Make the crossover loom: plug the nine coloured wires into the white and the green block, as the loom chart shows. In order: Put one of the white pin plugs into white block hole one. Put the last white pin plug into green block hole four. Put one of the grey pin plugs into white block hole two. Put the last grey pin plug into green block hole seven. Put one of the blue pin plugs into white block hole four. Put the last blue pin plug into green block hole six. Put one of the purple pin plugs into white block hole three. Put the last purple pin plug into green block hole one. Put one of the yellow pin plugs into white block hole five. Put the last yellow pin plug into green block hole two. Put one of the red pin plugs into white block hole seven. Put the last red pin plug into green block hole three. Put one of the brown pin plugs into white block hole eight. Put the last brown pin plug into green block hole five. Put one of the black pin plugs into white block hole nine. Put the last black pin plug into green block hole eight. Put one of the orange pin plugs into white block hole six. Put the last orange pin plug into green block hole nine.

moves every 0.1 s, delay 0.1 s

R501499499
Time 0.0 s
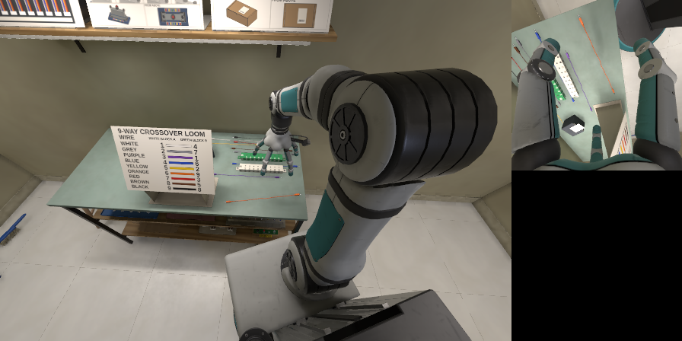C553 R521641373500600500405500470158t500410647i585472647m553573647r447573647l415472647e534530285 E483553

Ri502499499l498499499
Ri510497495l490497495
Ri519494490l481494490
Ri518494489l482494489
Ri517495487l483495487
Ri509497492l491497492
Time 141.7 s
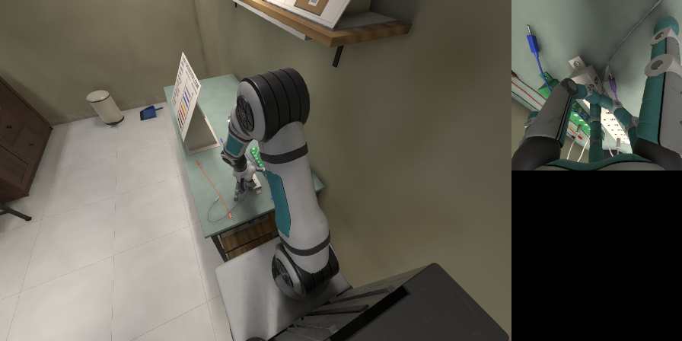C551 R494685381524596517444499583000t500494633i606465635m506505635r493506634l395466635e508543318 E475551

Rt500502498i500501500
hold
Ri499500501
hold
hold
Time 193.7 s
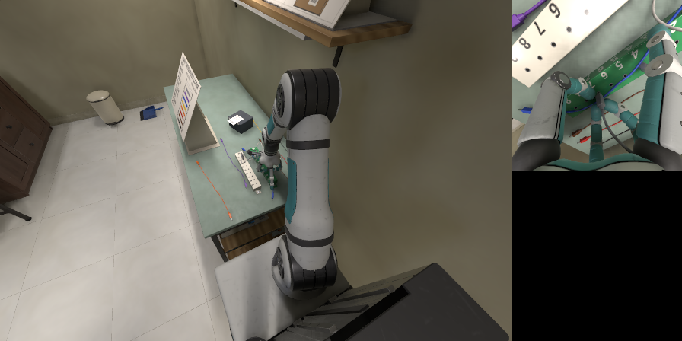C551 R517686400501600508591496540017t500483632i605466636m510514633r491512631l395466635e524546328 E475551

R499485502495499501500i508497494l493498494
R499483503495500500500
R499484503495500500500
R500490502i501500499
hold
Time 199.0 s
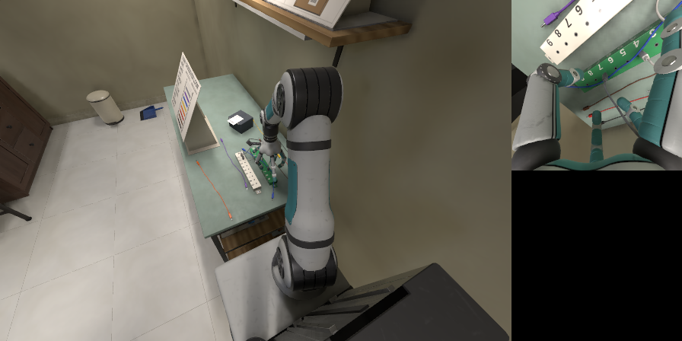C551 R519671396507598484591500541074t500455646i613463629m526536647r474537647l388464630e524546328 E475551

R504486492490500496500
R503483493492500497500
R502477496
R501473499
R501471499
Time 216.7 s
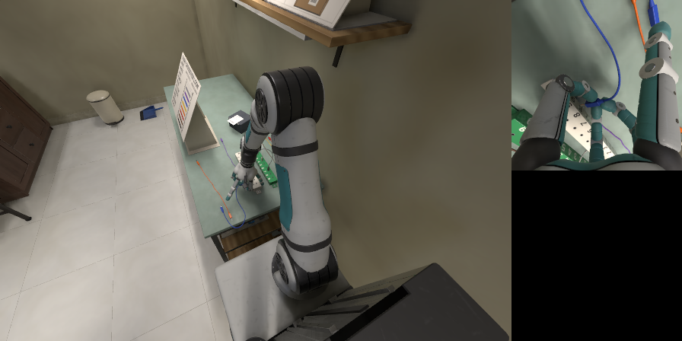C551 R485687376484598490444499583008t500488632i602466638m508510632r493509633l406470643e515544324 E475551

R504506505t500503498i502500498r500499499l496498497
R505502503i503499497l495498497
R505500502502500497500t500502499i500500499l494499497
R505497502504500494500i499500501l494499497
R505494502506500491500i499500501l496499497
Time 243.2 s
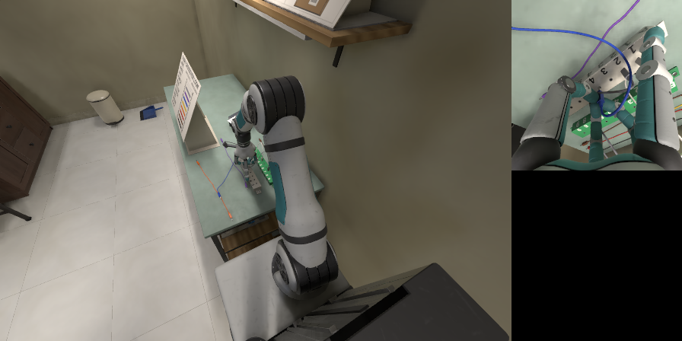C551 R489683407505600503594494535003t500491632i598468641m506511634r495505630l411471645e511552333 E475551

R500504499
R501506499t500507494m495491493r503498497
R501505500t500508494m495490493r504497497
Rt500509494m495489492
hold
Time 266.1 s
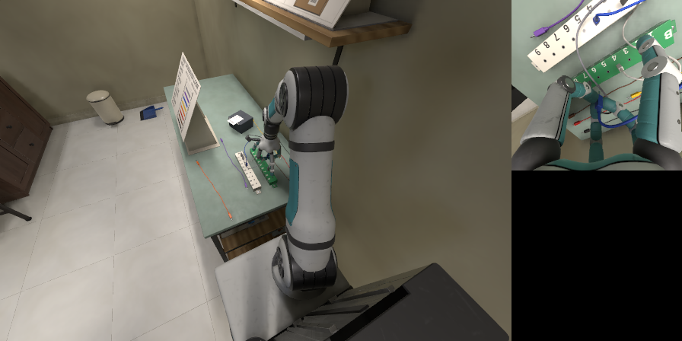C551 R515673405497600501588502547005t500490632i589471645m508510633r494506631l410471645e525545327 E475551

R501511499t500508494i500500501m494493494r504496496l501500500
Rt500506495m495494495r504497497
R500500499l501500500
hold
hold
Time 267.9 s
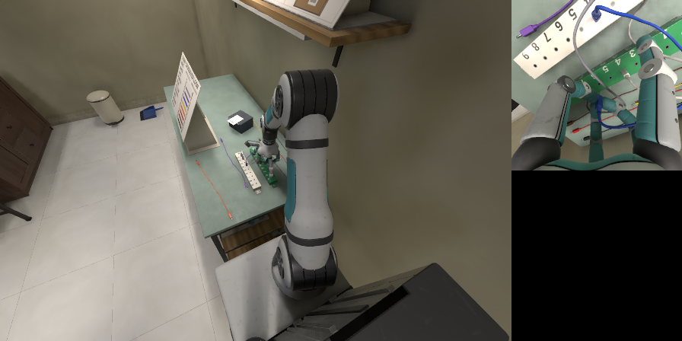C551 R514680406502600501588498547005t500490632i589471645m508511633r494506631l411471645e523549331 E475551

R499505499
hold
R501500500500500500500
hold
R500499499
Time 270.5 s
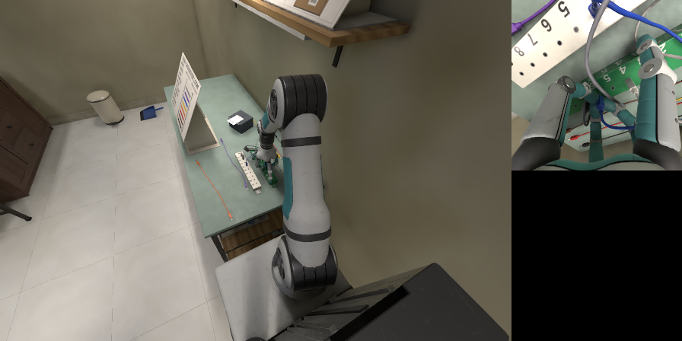C551 R514686406503600498588498548003t500491632i589470645m507510632r494505630l411471645e522552336 E475551

Rt500507494i502500499m495492494r504497497l499499499
Rt500502497i510497494m498496497r501501499l495498498
Rt500495500i518495489m502501500r498507502l488496493
Rt500492502i516495489m504503501r496509503l486496492
Rt500492502i512496491m504504501r496508503l488496492
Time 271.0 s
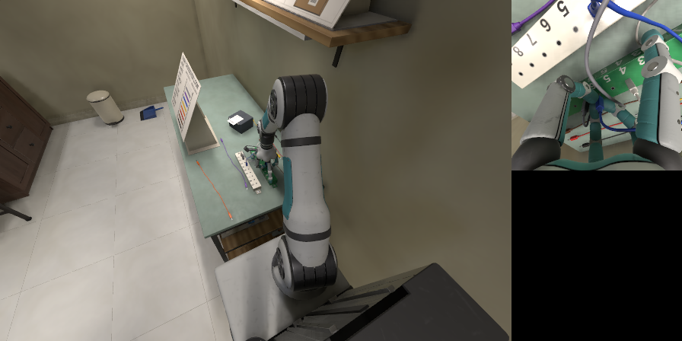C551 R514687406503600498588498548008t500488631i603466638m507511632r493508631l403468641e522552336 E475551

Rt500496501i507498493r498504501l488496490
Ri507498493m501501500l491497492
Ri504499496
R500497500i504499496
R500491500500500501500
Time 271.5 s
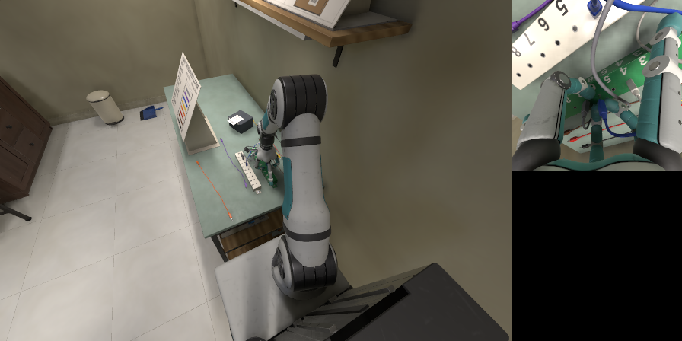C551 R514687405503600498588498548018t500482633i609464633m510514633r490514632l388464629e522552335 E475551

R500486500501500502500
R501485500501500502500
R501485500501500502500
R500487500
R500490500501500501500
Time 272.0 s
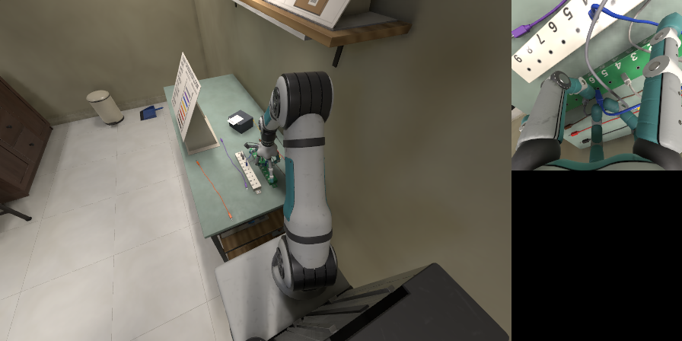C551 R514680406500600500588500547018t500482633i609465633m510514633r490514632l387463629e523548331 E475551

hold
hold
Rt500502500m499499500r501499500
Rt500505500m497496500r503496500
Rt500505500m497496500
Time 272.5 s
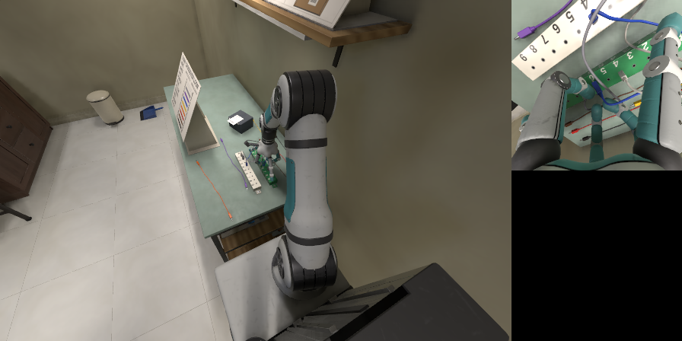C551 R514679406500600501588500547017t500484633i609465633m510513633r491513632l387463629e523548330 E475551

Rt500505500m497496500r503496500
Rt500505500m497496500r503496500
Rt500505500m497496500r503496500
Rt500505500m496495500r503495500
Rt500505500m495495501r505495501
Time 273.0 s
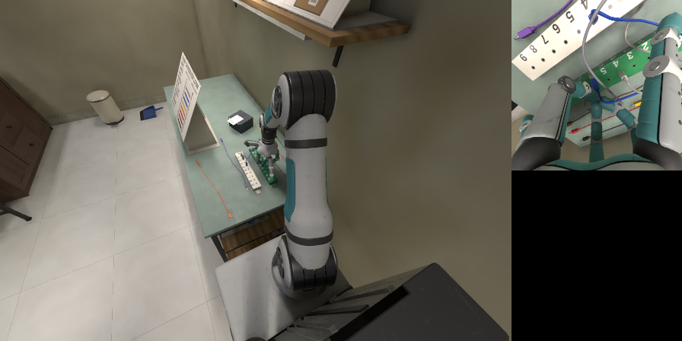C551 R514679406500600501588500547002t500492633i609465633m507508634r494507634l387463629e523548331 E475551

Rt500505500m494494500r505495501
Rt500506499m494494498r506494498
Rt500503497m495497497r504497497
Rt500505495i502499498m494496495r506496495l503501503
Ri499500500l504501504
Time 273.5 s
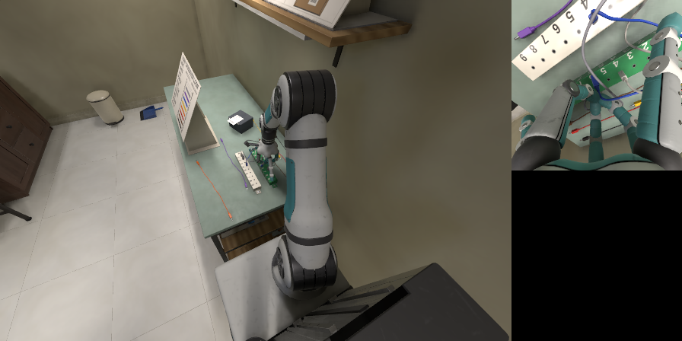C551 R514679406500600501588500547000t500494635i609465633m506505638r494505637l387463629e523548331 E475551

Rt500505496i499500501r506496496l505502504
Rl506502505
Ri501500499l506502505
hold
Rt500506496m494495495r506495496l503501502
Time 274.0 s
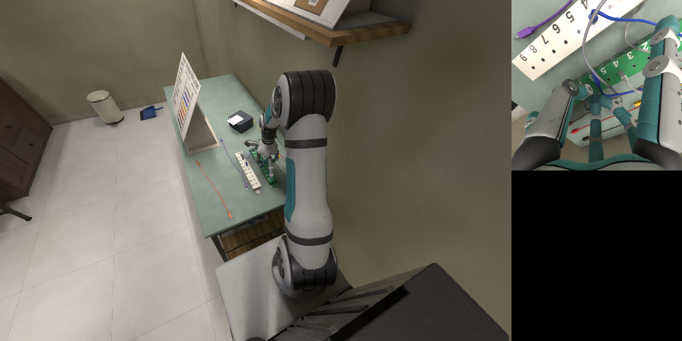C551 R514679406500600501588500547000t500494635i607465635m506505637r494505637l395466636e523548331 E475551

R501501500t500511491i498501502m490490490r509490491
R501504500t500517484i495501503m486485484r513485484l503501502
R500506499t500521478i494502504m484482478r516482479l506502504
R500506499i495502504l507502504
R501506499i494502504l507502504
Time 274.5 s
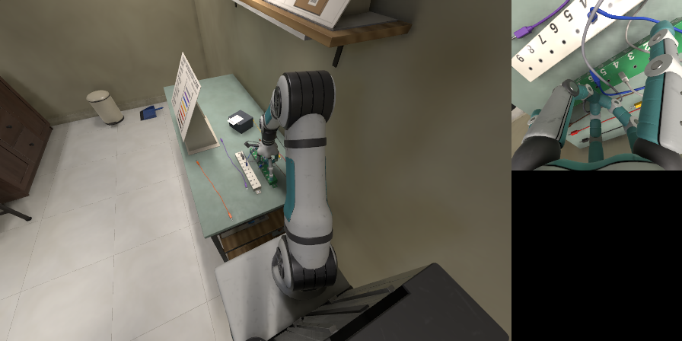C551 R514681406500600501588500547000t500495635i602467638m506503637r495503636l401468640e523549332 E475551

R501506499i493502504l507502504
Ri496501502l506502503
Ri496501502
Ri495502502
Rl501500501
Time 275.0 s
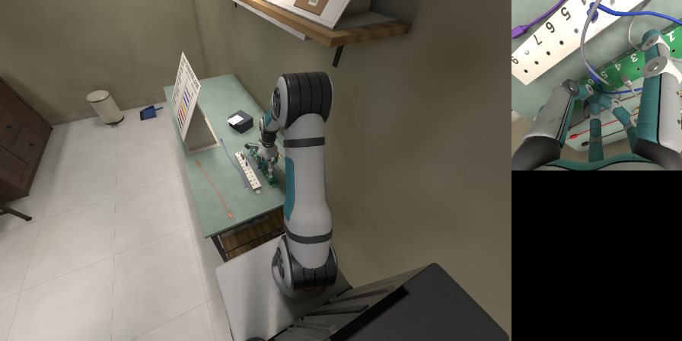C551 R514683406500600501588500547000t500495635i594469643m506503637r495503636l410471644e523550333 E475551

Ri496501502
hold
Rm484483479
R500497500t500513487i504499498m489490488r510490488l496499498
R500495500t500490504i513496492m504510503r496510504l487496493
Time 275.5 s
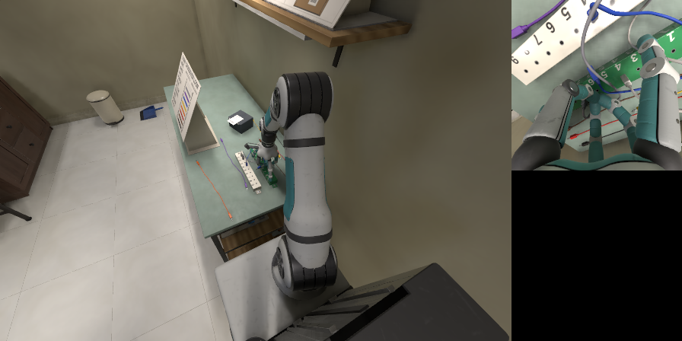C551 R514683406500600501588500547000t500495635i590471645m506503637r495503636l410471645e523550333 E475551

R501493499t500470511i517495489m514524509r486524509l482494488
R501493499t500464512i515495489m519530510r481530510
R501494499t500472507i510497492m517524507r483525507l493498494
R500495499i506498495
R500495499
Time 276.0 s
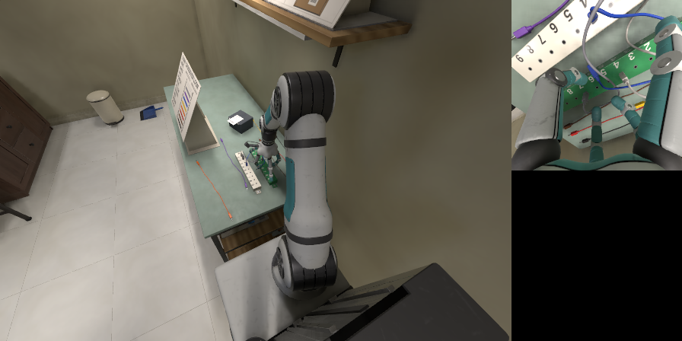C551 R514680406500600501588500547066t500458646i609465632m524532647r476533646l395466636e523548331 E475551

R500496499i502499499
R501496500i502499499
R501496500m500501500
R501496499
R500496499
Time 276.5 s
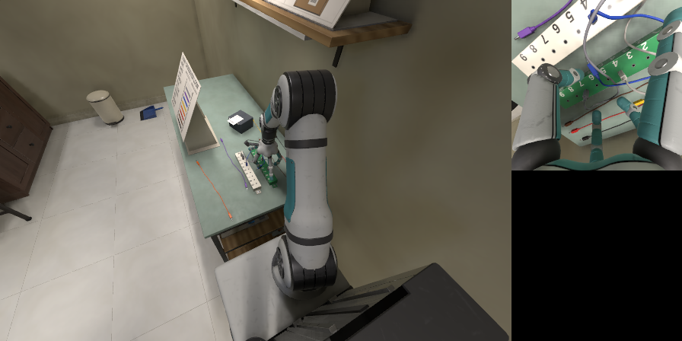C551 R514678406500600501588500547073t500456647i613463629m526536647r474536647l394466636e524548330 E475551

R500496499
R501496499
R502494498498500499500
R503492496496500498500
R503490494493500497500
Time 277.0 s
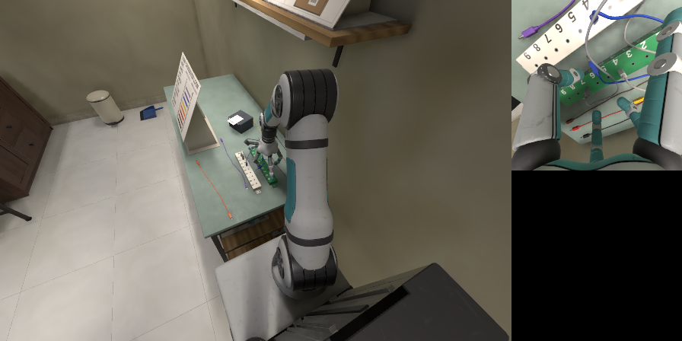C551 R514676406501600499588500547073t500456647i612463629m526536647r474536647l394466636e523547329 E475551

R504488492490500495500
R505488491489500494500
R505488491490500494500
R505486492490500495500
R505484493491500495500
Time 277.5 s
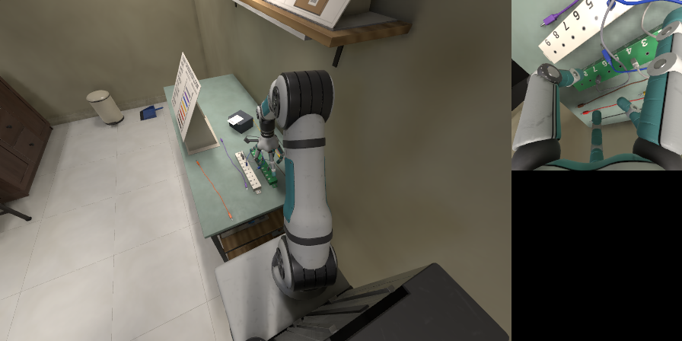C551 R517669401510598481588500547073t500456647i612463630m526536647r474536647l394466636e522549331 E475551

R503480495494500497500
R501475497
R501472499
R501471499
R501474499
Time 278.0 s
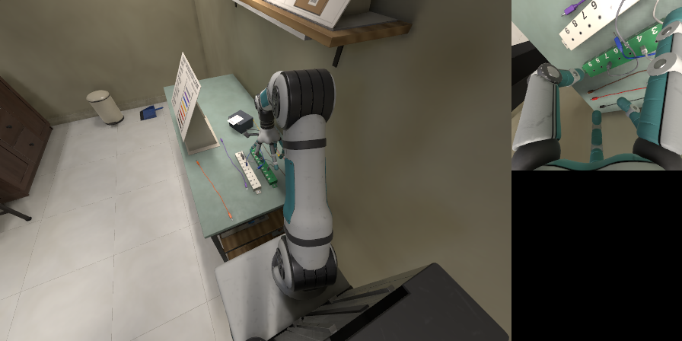C551 R518656399514596474588500548073t500456647i612463630m526536647r474536647l394466636e523546327 E475551

R500479499
R500487500
hold
hold
hold
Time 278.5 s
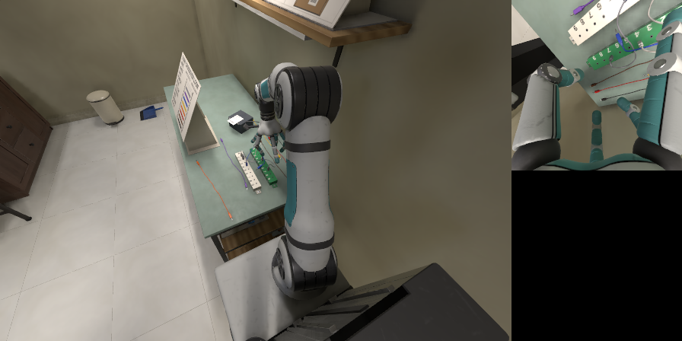C551 R518649399514596474588500548073t500456647i612463630m526536647r474536647l394466636e523544325 E475551

hold
R498501499503510501500t500503498m498497497r502497497l493498493
R494502500506521502500t500506494m496494493r504494493
R490503501509531503500t500509490m495492490r505492490
R487505501511539502500t500510489m494492489r506492489
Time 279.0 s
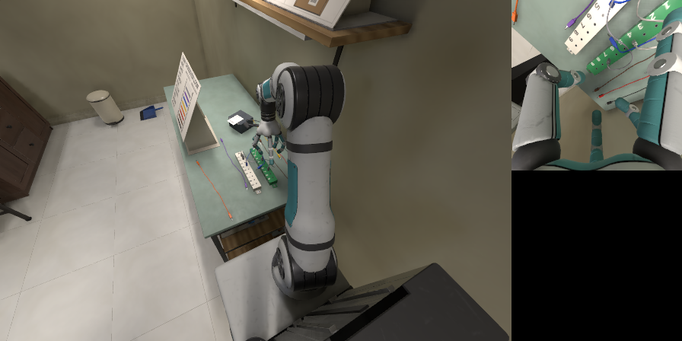C551 R515650400504598479598500520058t500462640i612463630m522530640r478530640l392465634e524543323 E475551

R485506501512542500500t500510492m494492492r506492492
R484507501512541499500t500508496m494492496r506492496
R485514501510538498500
R486522501508533497500t500503500m497496500r503496500
R488528501505525498500t500503500m497496500r503496500
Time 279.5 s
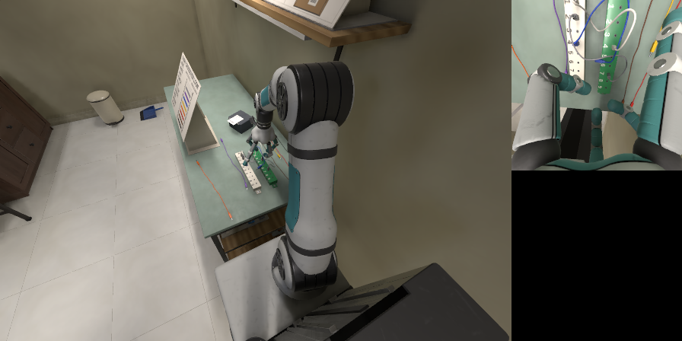C551 R506658402499600499585500448034t500474633i612463630m514520633r486520633l392465633e522540319 E475551

R491529500502517500500t500503500
R494525499500512500500t500504500
R496517499500508500500t500503499m500500499r500499499l496498496
R498508499t500505498i498501501m498498498r502498498l497499498
R500502499t500501500i500500499m500500501r500500501l496499496
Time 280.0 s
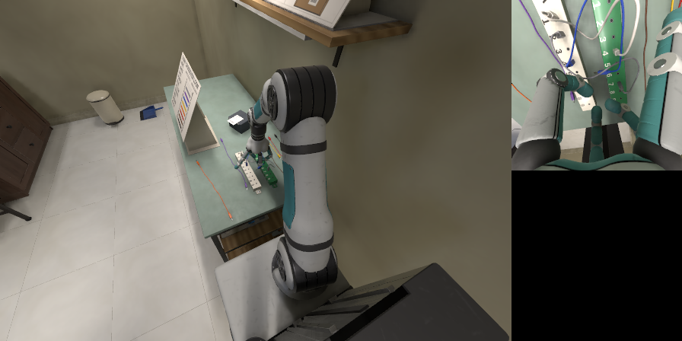C551 R503670402500600500573500431025t500479632i612464630m512517632r488516632l391465633e520544324 E475551

Ri502500498m500500501r500501501l496499496
Ri502499498
hold
Ri503499497
R501500499t500501500m499499500r501498500
R504504501502500498500t500505500m497496500r503496500
R506508503504499496500r503496500
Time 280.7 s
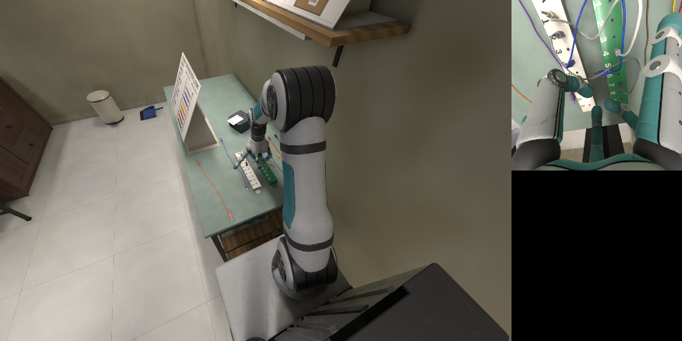C551 R503670402500600501573500431024t500480632i609464632m512516633r488516633l387464629e520544324 E475551

R507510503505498496500t500505500m497496500r503496500
R508511503505498496500t500503498i503499498m498497498r502496498l502500502
R507509503505499496500t500501501i503499497m499499500r501499500l500499500
R506507503504499497500t500500501l500499500
R504504501502499498500l500500499
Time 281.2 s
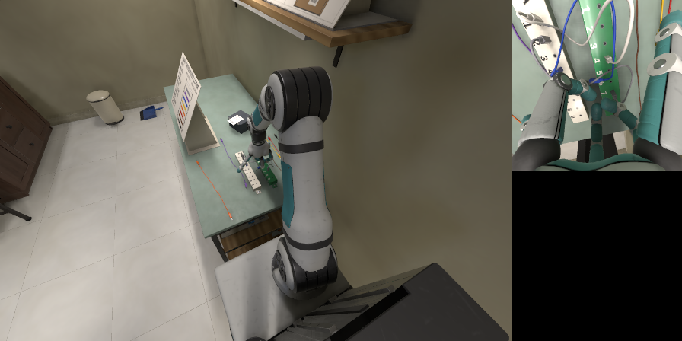C551 R506676404508599509574501433013t500486632i611464630m508512632r492512632l387463629e519545326 E475551

Ri501500499
hold
hold
Rl498500498
hold
Rl498499498
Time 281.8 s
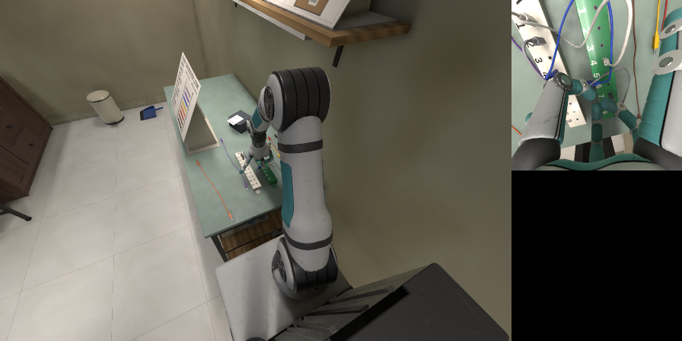C551 R507677405509599510575500434013t500485633i613464629m508512633r492512633l392465634e519545326 E475551

Rl495498495
R501500499
R500505500
R500511500l497499498
R500513501
R500513500t500498500m501501500r499501500l497499497
R501509500t500495500m503504500r497504500
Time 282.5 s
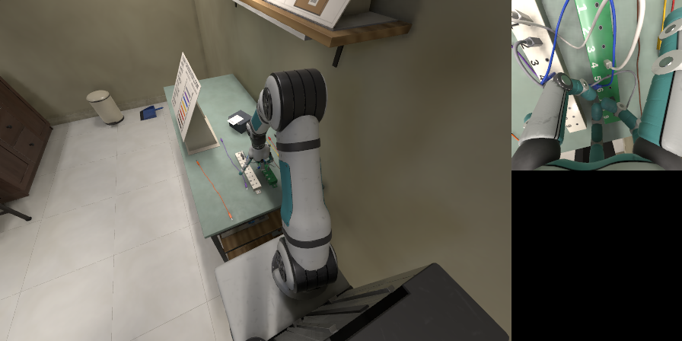C551 R507682405509599510575500434013t500485633i613464629m508512633r492512633l390464631e518548329 E475551

R501505500501501500500t500495500r497504500
R501504500m503504500
R500504500500501500500
R500503500m502502500
hold
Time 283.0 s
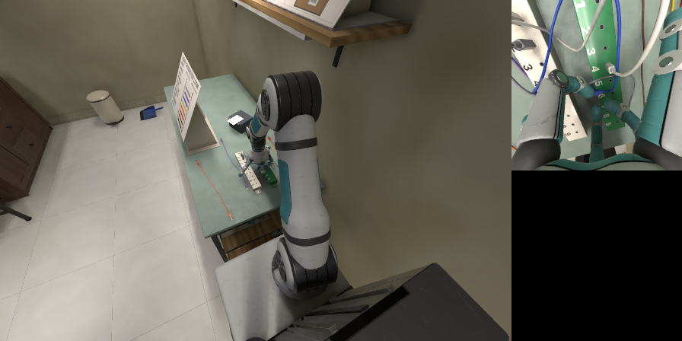C551 R507685406509599510574500433024t500480633i613464629m512516633r489516633l388463630e517549331 E475551

R501502499
R501504499m500501500
R501506500
R501506500
hold
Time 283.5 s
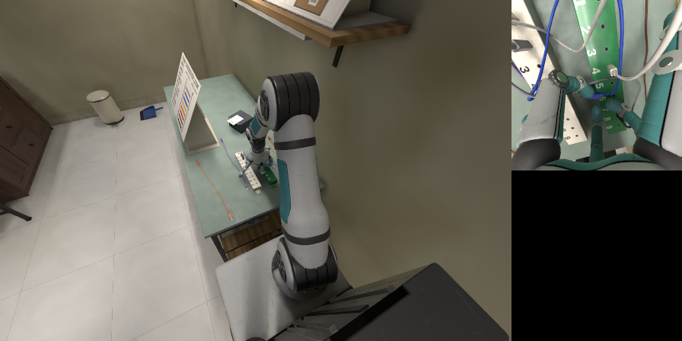C551 R507687406509599510574500433025t500480633i613464629m514517632r489516633l388463630e517550332 E475551

R501500499m498500501
Rt500502500m498500500r501498500
Rt500505500m496497500r503495500
Rt500505500m496496500
Rt500505500m496496500r503495500
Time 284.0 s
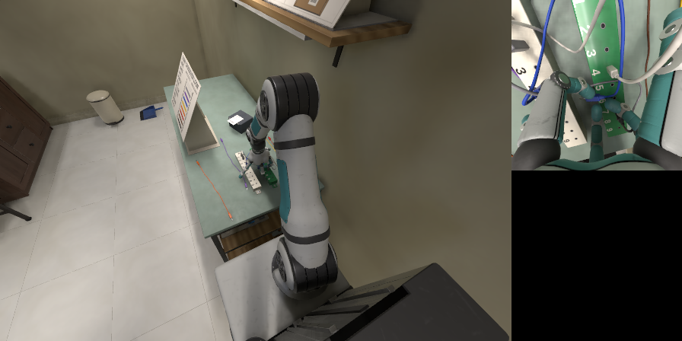C551 R507688406509599511574500433017t500484633i613464629m512515633r491513633l388463630e517550332 E475551

Rt500505500m496496500r503495500
Rt500505500m496495499r503496500
Rt500505500m496495499r504495499
Rt500502498m498498498r502498498
Rt500505497i496501503m496497497r503496497l503501503
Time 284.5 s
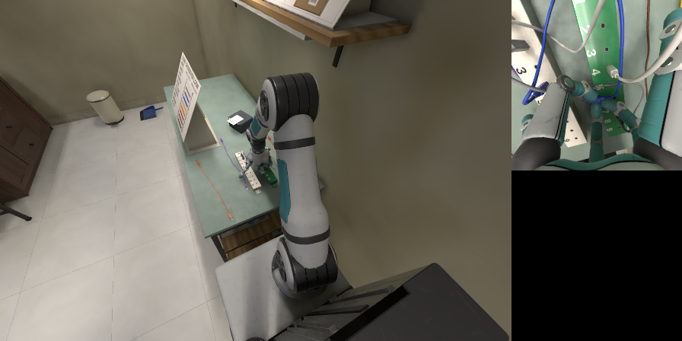C551 R507688406509599511574500433009t500488634i613464629m509511634r493509634l388463630e517550332 E475551

R501500499500501500500i494502505l506502505
R501500499i494502505m496497497l506502505
Ri495502504l506502505
Ri495502504l506502505
Ri495502504l506502504
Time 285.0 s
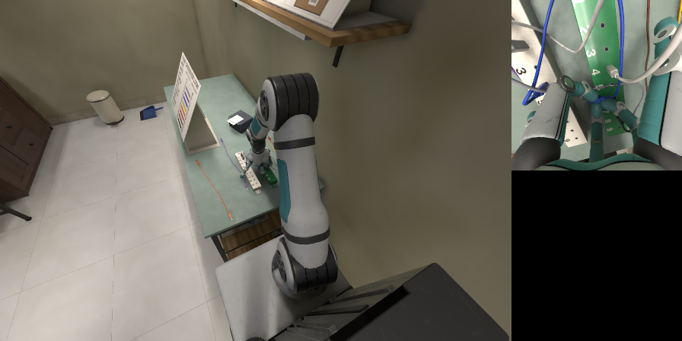C551 R507688406509599510574500432008t500489634i605466636m509511634r493509634l396466636e517550333 E475551

Ri495501503l503501502
R500499499i495501503l502501501
R499495500500499500500i496501503l503501502
R498491500
R498487499
